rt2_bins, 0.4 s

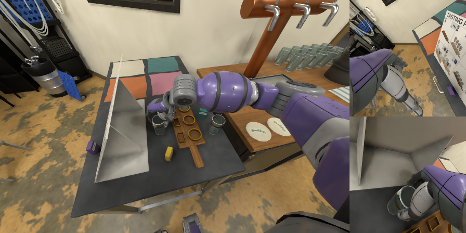R 466 -66 924, 0 0 -100, 76 65 0, 49, tips 15 13 125, 24 77 126, 6 77 125, -10 41 59. L 450 300 1183, 0 0 -100, -100 0 0, 96, tips 15 12 123, 21 -106 124, 4 -106 125, -13 -107 122. Base. Head -20 50. Camera 153 -26 1326, 61 -22 -77, -34 -94 0

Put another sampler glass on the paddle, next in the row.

0 128 128 152 128 128 128 165 128 128 128 128 128 128 128 128 128 128 129 127 128 128 128 128 128 128 0 128 128 128 128 128 128 128 128 128 128 128 128 128 128 128 128 128
